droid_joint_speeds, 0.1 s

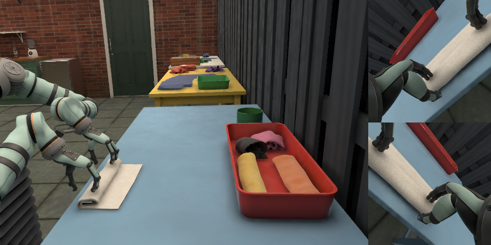R joints 49 33 -47 128 65 -133 117, 449 -79 41, 4 0 -100, 100 -1 4, 40, tips 12 13 104, 18 65 105, 3 66 105. L joints 55 42 -54 129 67 -124 120, 451 91 41, 3 0 -100, -100 0 -3, 40, tips 12 -13 104, 18 -66 105, 3 -66 105. Torso joints 190. Base. Camera 764 -780 425, -5 96 -29, 100 4 -4

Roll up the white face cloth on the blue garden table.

[-0.07, 0.02, -0.11, -0.06, -0.26, 0.24, -0.11, 0.51, 0.000, 0.000, 0.000, 0.000, 0.000, 0.000, 0.000, 0.000, 0.000, -0.10, -0.04, -0.14, -0.07, -0.32, 0.12, -0.09, 0.51, 0.000, 0.000, 0.000, 0.000, 0.000, 0.000, 0.000, 0.000, 0.000, 0.000, 0.000, 0.000, 0.00]
